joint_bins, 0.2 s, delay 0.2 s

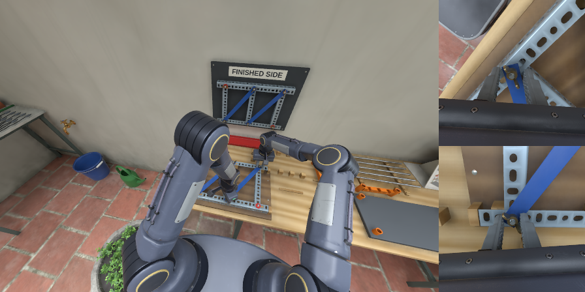R joints 5 68 23 64 -49 62 -152, 607 -121 867, 0 0 -100, -9 100 0, 23. L joints -43 54 -22 115 1 22 153, 368 41 868, 0 0 -100, 80 59 0, 34. Torso joints 580. Base. Camera 52 15 1593, 67 14 -73, 20 -98 0

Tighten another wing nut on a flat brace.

128 128 128 128 128 128 127 0 128 128 128 128 128 128 128 2 128 128 128 128
